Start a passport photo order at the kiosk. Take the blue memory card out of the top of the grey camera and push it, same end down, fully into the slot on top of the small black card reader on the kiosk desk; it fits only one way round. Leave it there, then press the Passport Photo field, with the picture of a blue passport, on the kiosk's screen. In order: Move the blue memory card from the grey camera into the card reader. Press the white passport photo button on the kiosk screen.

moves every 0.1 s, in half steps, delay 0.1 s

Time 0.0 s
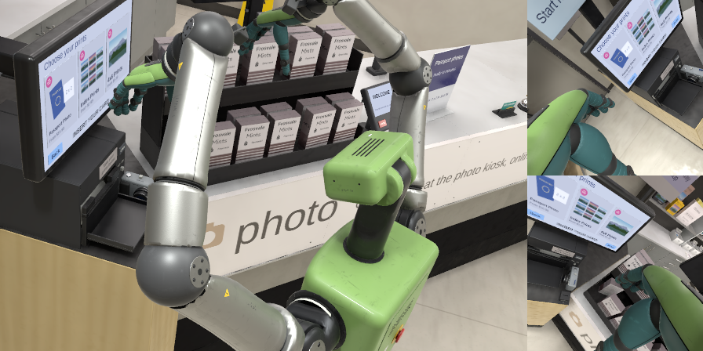C536 R521637546501600500419501559096t515488623i521606624m504606625r487607622l472604602e606638557 L474636469500600500580500440096t515512623i521394624m504394625r487393622l472396602e491643389

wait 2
Li501500500r500511501l500502501
Li502500500m501500500r500542494l502524507
Li502500500m502500500r502563467l506554496
Lr503551448l507561468
Lr502523457l505538455
Ll501511465
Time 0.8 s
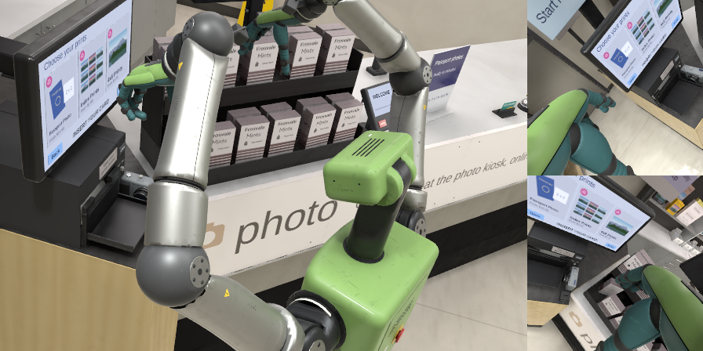C536 R521637546501600500419501559096t515488623i521606624m504606625r487607622l472604602e606638557 L474636469500600500580500440096t515512623i523394624m506394625r489457590l477451597e491643389

Ll500500486
Lr500500498l501500497
Rm500498500 Lr500500498l501500498
Ri498500500m500481499r500489501l500498501 Lr500500498
Ri496500500m500456485r500458494l502476507 Lr500500498
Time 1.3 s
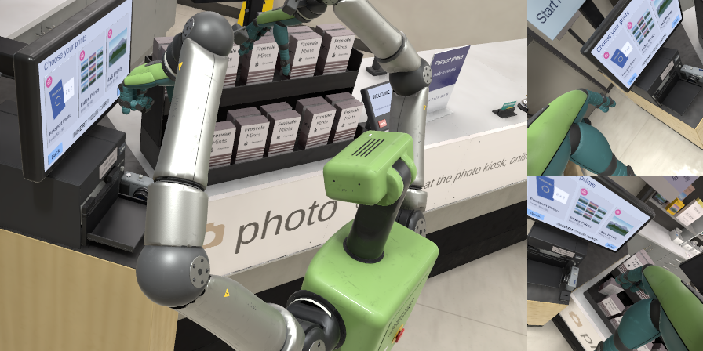C536 R521637546501600500419501559096t515488623i521606624m504605625r487606622l472604602e606638557 L474636469500600500580500440096t515512623i523394624m506394625r490461569l479462562e491643389

Ri495500500m502445462r502437467l506446496 Ll500500499
Rm502459456r503450448l507439468
Ri498500500m502483469r502477457l505462455 Lr500499499l500499499
Rl501489465
Rm500499494l500500486 Lr500499499
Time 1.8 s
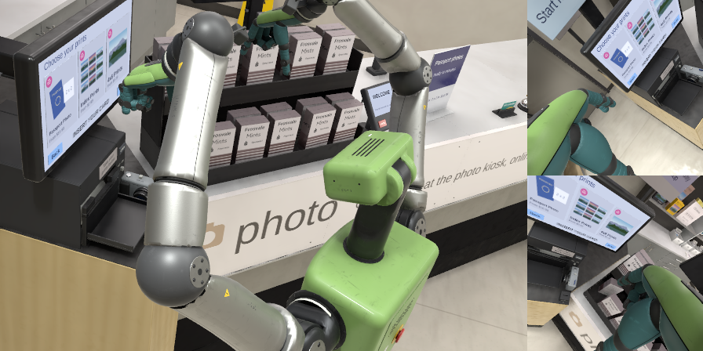C536 R521637546501600500419501559072t515488623i516605624m506544579r490540572l479538570e606638557 L474636469500600500580500440096t515512623i523394624m506394625r490460567l479461560e491643389

Ri500499500m500500496r500501495l500501494 Li501502501
R500512502499504504500t500506501i500494501 L500510510500504500500t500494501i500509501m500506500
R499528506498508509500t500511501i500489501 L499526527500508500500t500489501i500514501m500512500
R497550515497514515500t500512501 L499544547500514500500t500489501i500512500m500512500
R498568519496518521500t500506500i500493500 L498558564500520500500t500488500i500510500m500512500
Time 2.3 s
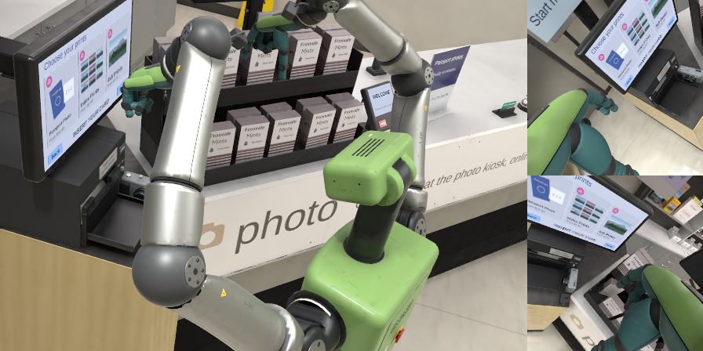C536 R520642547496600499422498563059t515496624i516596625m506544575r490540566l478539560e608640559 L473640473500600500578500437085t515504624i523407626m506403625r490460567l479461560e489643389

R498578521495520525500t500503500i500498500e550538539 L498566572500524500500t500487500i500511500m500512500
R498582521493522528500t500507501i500492501m500500499r500500499l501500499 L496572576500524500500t500488500i500511500m500512500
R496580519493524528500t500503500i500498500r500500499 L498570574500524500500t500487500i500511500m500512500e475518529
R496584519495524527500t500501500r501500500 L496572574500522500500t500489500i500512500m500512500e476516533
R498582519495524525500r500500501 L498570574502522500500t500490500i500511500m500512500e475518538
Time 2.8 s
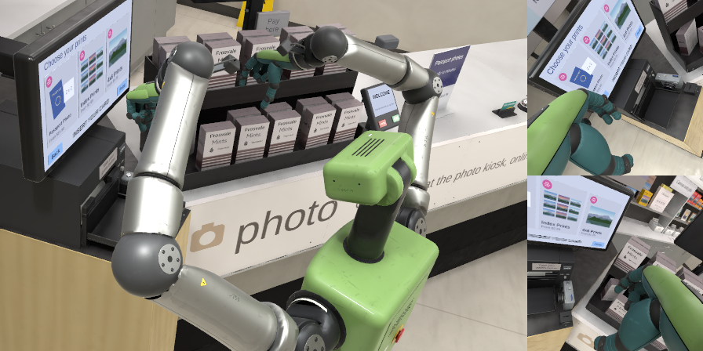C536 R518663552471596497439484578047t515504625i516589625m506544574r490540566l479539559e620650569 L472658492500600499562499422049t515486624i523423626m506421625r490460567l479461560e482648397

R498582519495524525500 L498570574502520500500t500491500i500506500m500505500
R496582519495522527500m500500501 L496568574502522500500t500498500i500504500m500505500
R496584519493522528500e514536522 L496570574500524500500t500497500
R496586519493524526500e508530519 L496570574500526500500t500499500m500501500
R496586519495524525500e498530519 L498570574502526500500t500493499i500504499m500503499r500500498l500500499
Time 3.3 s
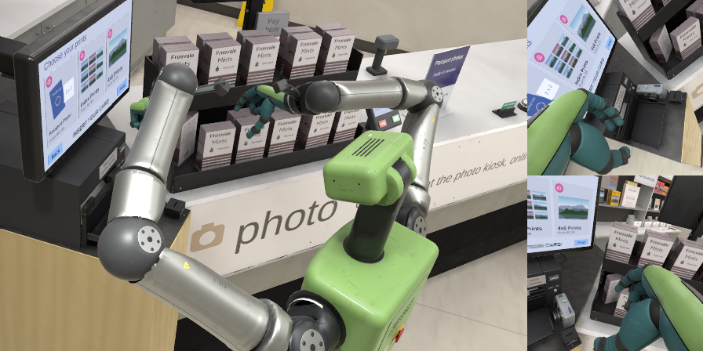C536 R517686557448586501462476590049t515503625i516590625m506544575r490540566l479539559e626660576 L471677513500600499544499410030t515477624i523433626m506431625r490460567l479461560e474654409

R496586519495524527500e488530521 L498572576502526500500t500498500i501500500m501501500r500500499
R495584517493524528500e479530520 L498570576502526502500t500496499i500501499m500502499
R495582517493522528500e467528521 L498570574502526502500t500501500i500498500m500500501r500500501
R491582516495522527500e454534523 L496572574500524500500
R487576515495524525500e436548529 L496572574500524500500
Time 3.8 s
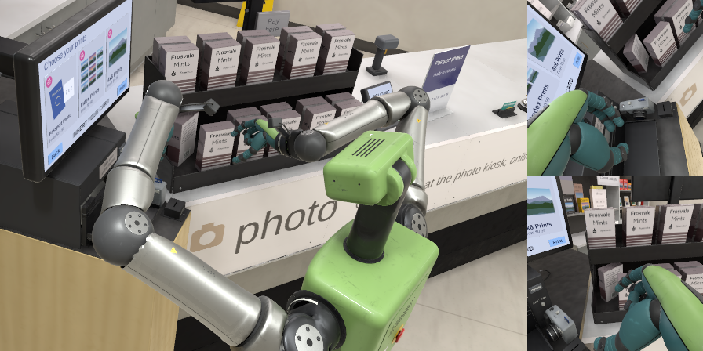C536 R515708562429570510489476596049t515503625i516590625m506544575r490540566l479539559e621668581 L470697533500600500520500402025t515473624i524434625m506433625r490460566l478461559e469664425

R480572514495524525500e426564531 L496570574502524500500
R476568511494520524500e430574528 L496570574502524500500m500500499
R470562512497512517500e443576521 L498568574500524500500
R463558511500506508500e452574515 L500568573500524500500
R455554511e455572511 L498570574502524502500
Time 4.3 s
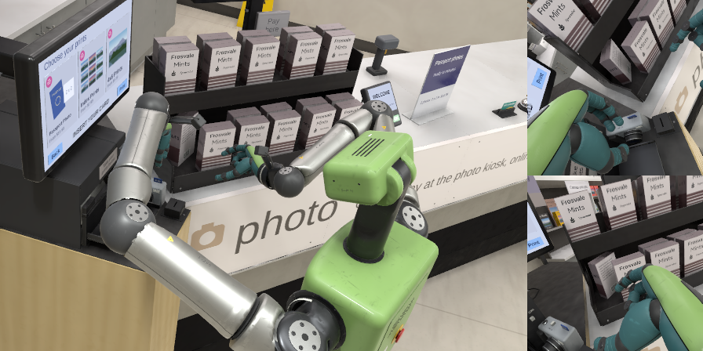C536 R508727566420556520510480597049t515503625i516590625m506544575r490540566l479539559e604686588 L469716554501600499497499400026t515474624i524433625m506433625r490460566l478461559e468677445

R447550510e456568506 L496568572502522502500
R440546508500500500500e453568501 L497564570500522500500
R438542508e455568497 L499554557500518500500
R438540506e456568492 L500540541502514502500
R444534505e464560491 L498522523502508502500
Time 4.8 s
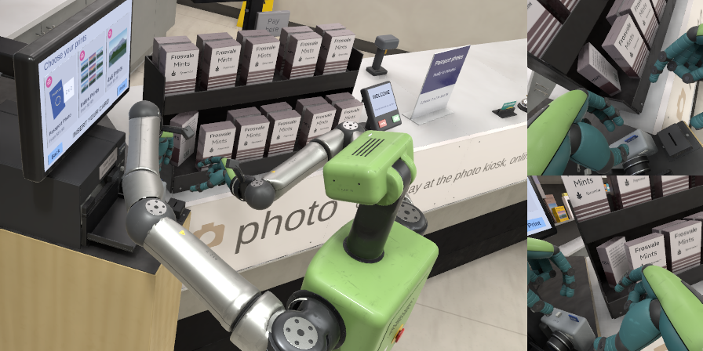C536 R492739568420556521511480597049t515503625i516590625m506544575r490540566l479539559e591704589 L468733572501600499478499402026t515474624i524433625m506433625r490460566l478461559e475692466

R454528503e472552491
R472518501e482534493 L500502502
R490508500500500500500e493514497
hold
hold
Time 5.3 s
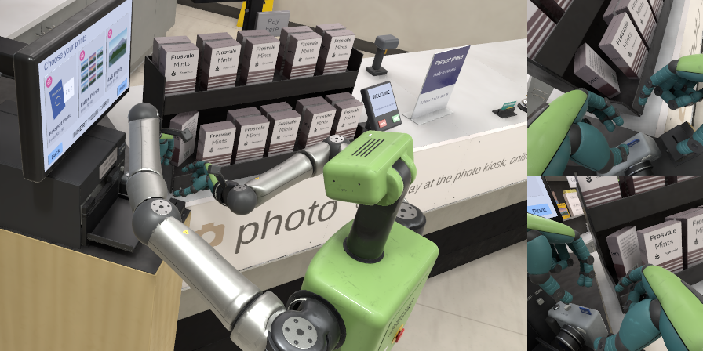C536 R484745569420556520511480597049t515503625i516590625m506544575r490540566l479539559e585716587 L468735574500600500475500403026t515474624i524433625m506433625r490460566l478461559e478695470

R500498500
hold
hold
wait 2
R484516503t500503500i500495500 L496516501t500498500i500502500m500503500
R470532504500498500500t500508500i500493500e484530491 L492532502500498500500t500496500i500504500m500504500
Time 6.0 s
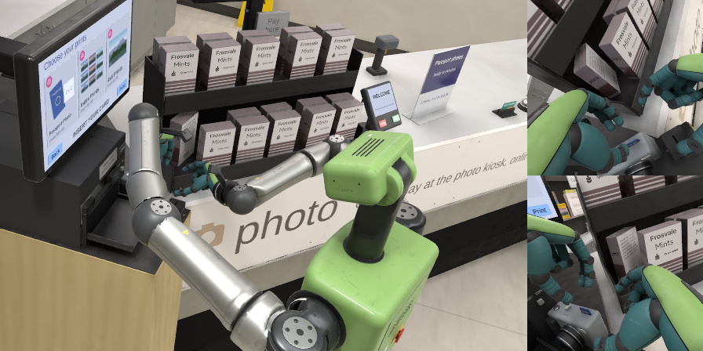C536 R484745569420556520511480597049t515503625i516590625m506544575r490540566l479539559e585715587 L468735574500600500476500403026t515474624i524433625m506433625r490460566l478461559e477695469

R462540505t500510500e484542489 L492536502
R465538507500498500500t499504500i499494500e484536489 L496530501500498500500t500499500i500501500m500501500
R465532507t499503500 L500528500t501492498i499503499m500504499r500500498l501500499
R467526508t500501500i500497500m500500499r500500499e484526489 L500526500t500501500i500499500m501500500r500500499l501500500
R469522508t501509499i501491499m500500498r500500498l500500499e485534487 L500524500t500494499i500503499m500503499r500500499l500500499
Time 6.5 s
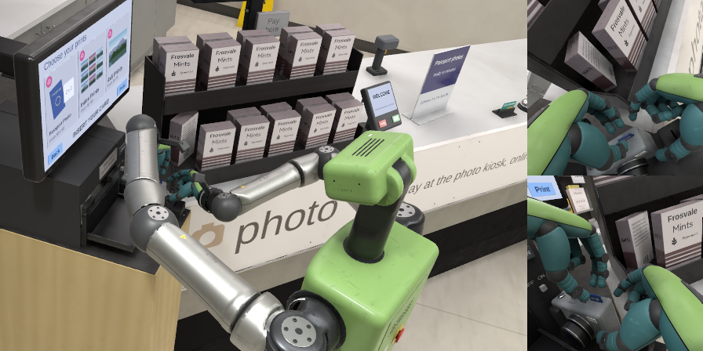C536 R474754570419556519509480598036t515512625i515581625m506544575r490540566l479539559e580724585 L467743574500600500477500403014t516467623i523438625m506438625r490460565l479461559e477699469

R473520507t500502500i500499500m500499500r500500499l500500501 L500520500t499502501i501500501m500499501r500500501l500500501
R484512503t500506500i500494500m500500499l500501500 L500512500t500498500i500501500m500501500
Rt500497500i500504501m500500501r500500501l500500501 Lt500503501i500499501m500499501
Lt500504501
Rt500502500i500498500 Lt500502501i500502500m500501500
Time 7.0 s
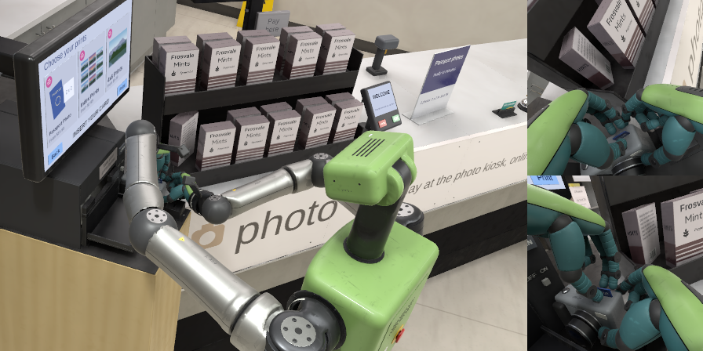C536 R469758571419556519509480598030t515516624i515577625m506544574r490540566l479539559e577729582 L467746574500600500477500403013t515466623i524438625m506439625r490460566l479461559e476701469

Rt500505500 Lt500499501i500506500m500504501
Ri500495500
Rt499500500i500496500 Lt500498501i500503500m500505500
Rt500499500i500496500 Lt500496500i500500499m500505500
Ri500495500 Lt500495500m500505500
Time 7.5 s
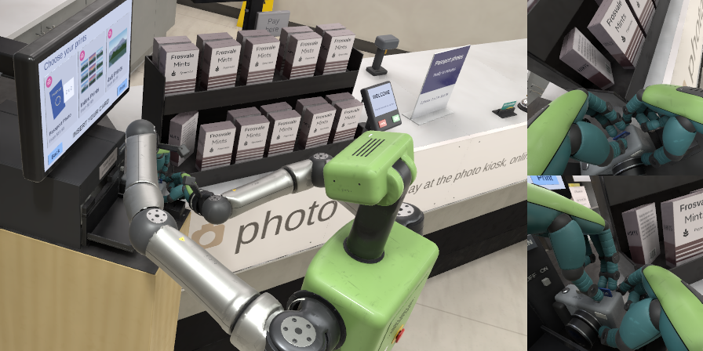C536 R469758571419556519509480598026t515517624i515573625m506544574r490540566l479539560e577729582 L467746574500600500477500403009t515465625i524440626m506444625r490460566l479461559e476701469

Rt500502500i500499500 Lt500494500m500505500
Rt501511499i501491498m500500499r500500499l500500499 Lt499494500m500501500
Rt501518497i501485496m500500497r500500497l501500497 Lm500502499
Ri501485496 Lt500490496i499504499m499505497r500500499l500500499
Rt501514497i501487497m500500497r500500497l501501497 Lt501482492i498508497m499509495r500500497l500500497
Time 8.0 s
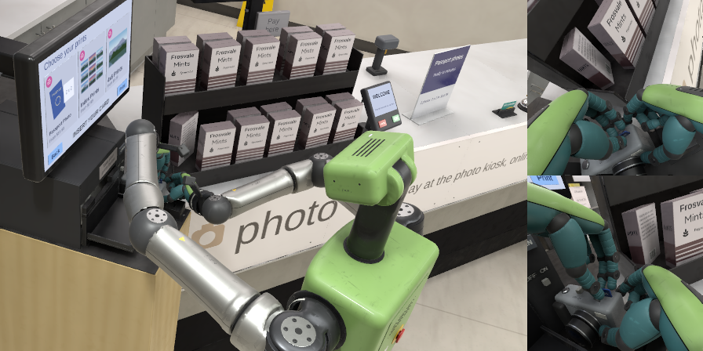C536 R469757571419556519509480598024t515519624i515571625m506544572r490540564l479539558e577728582 L467746574500600500477500403003t515462626i524440625m506446626r490460566l479461559e476701469

Rt501511498i502490498m500500497r500500497l501501497 Lt502478489i498510496m499512493l501500497
Rm500500497 Lt502480491m499512494r500500497
Rm500500497r500500497l500500498 Li499505498r500500497l501499498
Ri501489498m500500497r500500497l500500498 Ll501500498
Lr500500497l500500498
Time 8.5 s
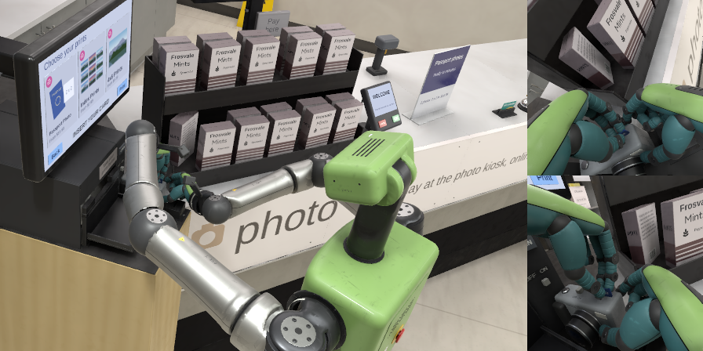C536 R469758571419556519509480598024t515519624i516571625m506544568r490540560l479540554e577728582 L467746574500600500477500403000t515459624i522446623m505448625r490460562l479460556e476701469

Rm500500497r500501498l500501498 Lr500500497l500500498
Rt501512498i502488497m500500497
Ri502487497 Lr500499498l500499498
R498502500t501513498m500501498r500501499l500501499
hold
Rt501514498i501486497r499501499 Lr500499498l500499499
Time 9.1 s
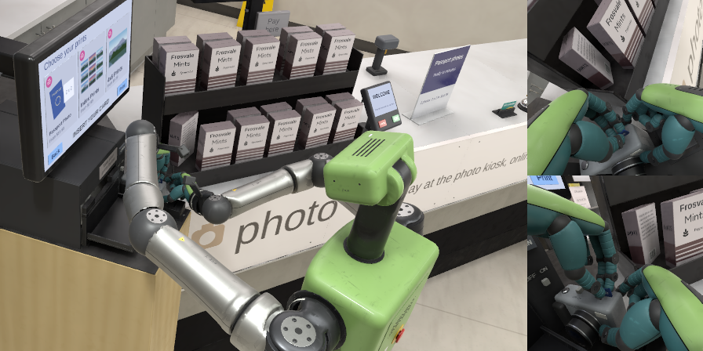C536 R469758571419556519509480598024t515519624i515571625m506545563r490541557l478542551e577729582 L467746574500600500477500403000t515459624i522446623m505448625r490459558l479459552e476701469

Rt501517497i502484496r499501499
Rt501519496i502481495
Rt502521495i503479494r500502499 Lt502481492i499506498r499498499
Rt502523494i503477493 L500504500
L500498502
L500494502
L500490500
L500482500
L500474502
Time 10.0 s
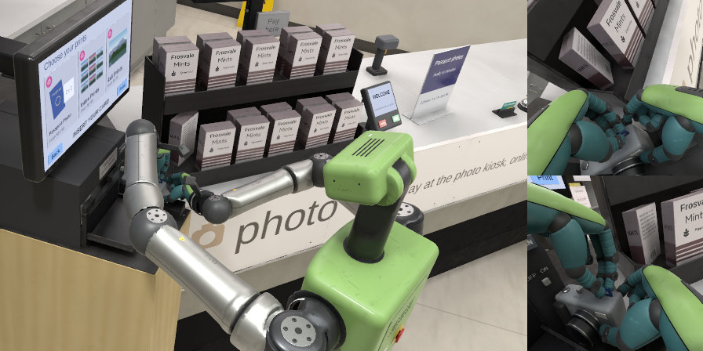C536 R469758571419556519509480598023t515520624i515571625m506545563r490543556l478542551e577728582 L467746574500600500477500403000t515459624i522446623m505448625r490457556l478458551e476701469

L500468502
L500470500
L498478500
L498490500
hold
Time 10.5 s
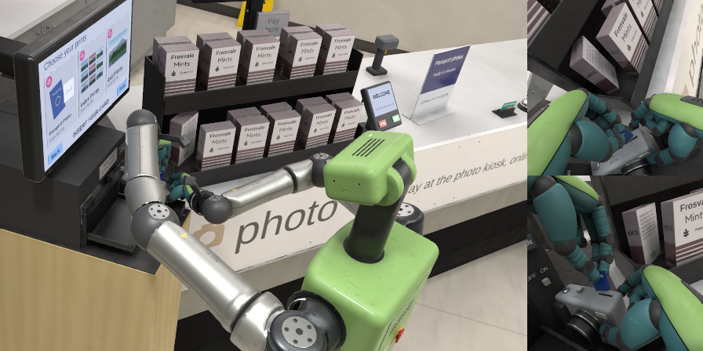C536 R469758571419556519509480598023t515520624i515570625m506545563r490543556l478542551e577729582 L467739574500600500477500403000t515459624i522445624m505449625r490457556l478458551e477698470

hold
Rt501512498i502488497 L500500500500490500500t501482492
Rt500499500i500499500 L500500500500482502500e491480485
Ri500501500 L500498498501474504500
R502500500t500498500i500501500 L500498500501466504500
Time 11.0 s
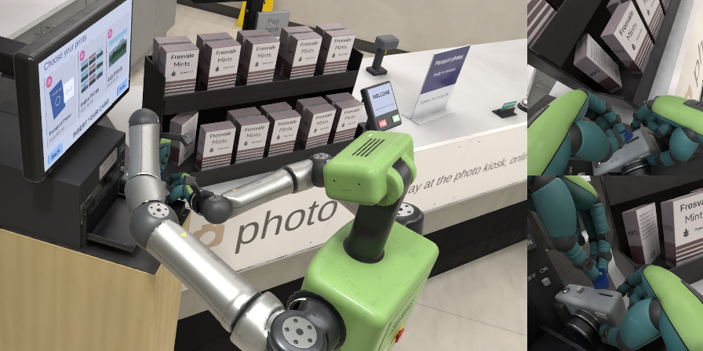C536 R469758571419556519509480598024t515519624i515571625m506545563r490543556l478542551e577729582 L467738574499600500484500401000t515459624i522445624m505449625r490457556l478458551e476695468

R518490497t500499500i500502500 L500498500501464504500
R535476493t500498500i500502500 L502498500501464504500
R551466490t500493500i500509500m500499504r500498504l500498502 L502498500501462504500
R559466489i500508500m500499506r500499503l501497503e540482519 L502496500501462504500
R568474495t500497500m500500506r500498507l500499504e551482521 L502496500501464504500
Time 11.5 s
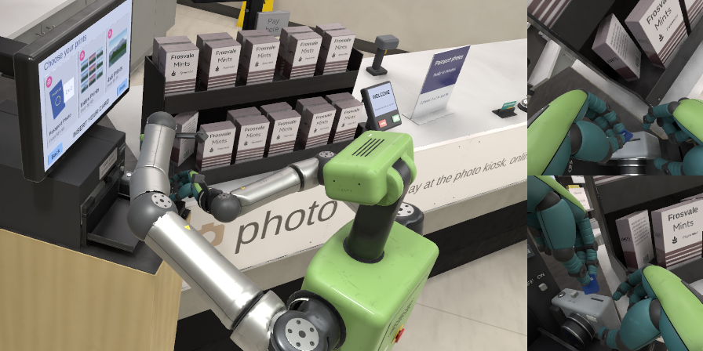C536 R476753570419556519509480598030t515515624i514576625m506544563r490543556l478541551e582727585 L467738574496600500517500402000t515459624i522445624m505449625r490457556l478458551e476687465

R578480503m500500506r500500504l500500503e565486520 L504498499501464504500t500482493i499507497e522462510
R589490509m500500506r500500504l500500502e581490519 L507498497501462504500
R594498514r500500502l500500502e593490517 L515498493501462504500e520474508
R593502517r500500502e598490512 L520502488501462504500e509492506
R585500516l501500502e593488504 L526502485501462504500e505504507
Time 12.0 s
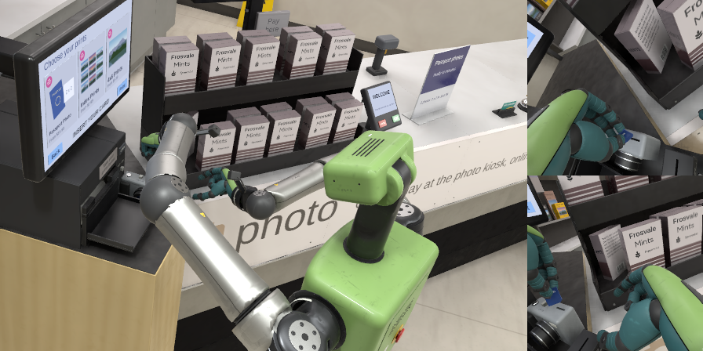C536 R499749571419556519509480598036t515512624i514581625m506544573r490541563l478539556e601724590 L469737573492600498550502414000t515459624i522446624m505449625r490457556l478458551e481678467

R567500511r500499501e578488501 L529502482501462504500e504510511
R548500507r500499501l500500502 L531504482501462504500e505516513
R523502504r500499501l500500502 L530506484501462504500e506524519
R507502503 L526506485499464504500e509530523
Rr500500501 L520508488499468504500e509530523
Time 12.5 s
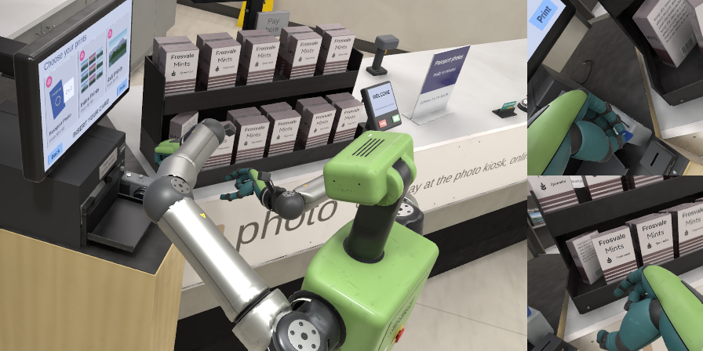C536 R514749574419556519509480598036t515512624i514581625m506544574r490540565l478539559e618721590 L476738568490599497577506437000t515459624i522446624m505449625r490457556l478458551e482681470

L517512491500472502500e508530521
L513520493500480502500e505534515
L511526494498488502500e500540512
L507532497498492500500e498544511
L502536500500492500500e498546509
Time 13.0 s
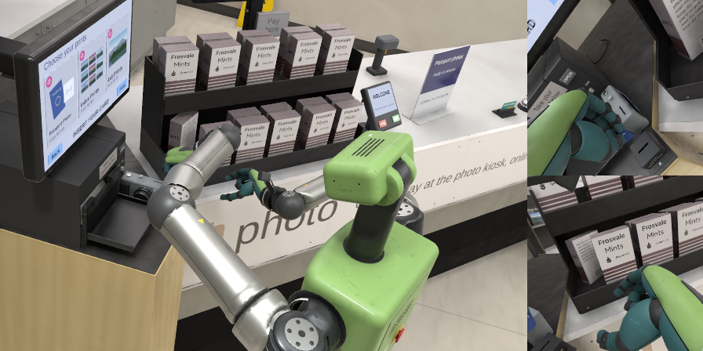C536 R514749574419556519509480598036t515512624i514581625m506544574r490540566l479539560e618721590 L480742565488599494589508456000t515459624i522446624m505449625r490457556l478458551e484691475

L500536500500492502500t499483493i499508497e500546508
L500532500500494502500e499544506
L500520500500496500500e501528504
hold
hold
